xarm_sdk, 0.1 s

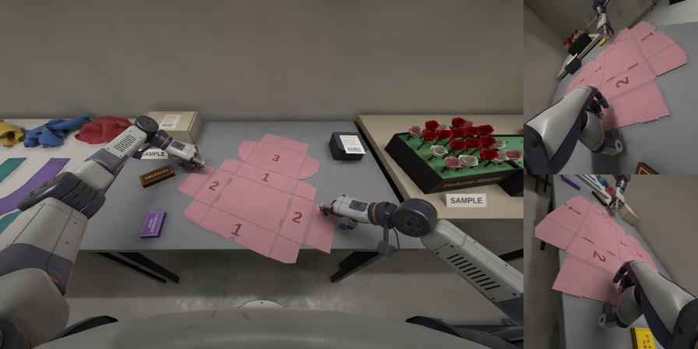R 389 -231 16, 11 13 -99, 61 77 17, 27, tips 16 18 107, 16 76 107, 6 44 74, -10 40 66, -21 39 60. L 610 273 17, -3 -17 -98, 15 97 -17, 27, tips 16 -18 106, 16 -76 107, 6 -44 74, -10 -40 66, -22 -39 59. Base. Head 0 50. Camera 127 0 563, 65 0 -76, 0 -100 0
right.set_servo_cartesian([389.5, -230.6, 16.1, 170.2, 0.1, 141.5])
right.set_gripper_position(243)
right.move_thumb(16.2, 17.6, 106.8)
right.move_index(16.1, 76.3, 107.5)
right.move_middle(6.3, 43.8, 74.1)
right.move_ring(-9.8, 40.0, 66.3)
right.move_little(-21.2, 38.8, 59.6)
left.set_servo_cartesian([609.6, 272.8, 16.9, -170.0, -0.1, 171.3])
left.set_gripper_position(243)
left.move_thumb(15.9, -17.5, 106.4)
left.move_index(16.2, -76.3, 107.4)
left.move_middle(6.3, -43.5, 74.1)
left.move_ring(-10.0, -40.0, 65.9)
left.move_little(-21.7, -39.0, 59.5)
base.move(0.0, 0.0, 0.0)
head.move(0.0, 49.8)

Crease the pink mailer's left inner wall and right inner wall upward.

right.set_servo_cartesian([389.5, -231.1, 13.6, 170.2, 0.1, 141.5])
right.set_gripper_position(244)
right.move_thumb(16.2, 17.5, 106.8)
right.move_index(16.0, 76.0, 107.3)
right.move_middle(6.3, 43.8, 74.6)
right.move_ring(-9.9, 40.0, 66.7)
right.move_little(-21.0, 38.7, 60.0)
left.set_servo_cartesian([609.6, 272.8, 14.0, -170.0, -0.1, 171.5])
left.set_gripper_position(241)
left.move_thumb(15.7, -17.3, 106.3)
left.move_index(15.7, -75.8, 107.3)
left.move_middle(6.3, -43.6, 74.2)
left.move_ring(-10.0, -40.1, 66.0)
left.move_little(-21.2, -38.9, 58.8)
head.move(-0.1, 49.8)
